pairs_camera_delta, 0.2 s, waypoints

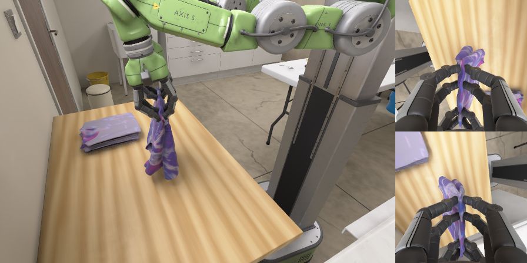R -116 -115 644, 19 79 59, 96 -27 5, 3, tips 18 -10 144, 18 8 144, -18 9 144, -18 -9 144. L -92 -48 548, 19 79 59, -96 27 -5, 2, tips 19 11 144, 18 -7 144, -18 -9 144, -18 9 144. Base. Camera 518, 1 -82 -57

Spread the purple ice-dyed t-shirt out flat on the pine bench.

R: position x=+2 y=-2 z=+0 rotation rx=-0.3 ry=-0.2 rz=+0.3 grip=-3 thumb thumb_x=+0 thumb_y=+22 thumb_z=-12 index index_x=+0 index_y=-32 index_z=-20 middle middle_x=+0 middle_y=-33 middle_z=-21 ring ring_x=+0 ring_y=+31 ring_z=-20 | L: position x=+2 y=-2 z=+0 rotation rx=-0.2 ry=-0.2 rz=+0.5 grip=-2 thumb thumb_x=-1 thumb_y=-22 thumb_z=-12 index index_x=+0 index_y=+30 index_z=-19 middle middle_x=+0 middle_y=+32 middle_z=-21 ring ring_x=+0 ring_y=-31 ring_z=-20 | base forward=+1 left=+0 turn_left=+0.0
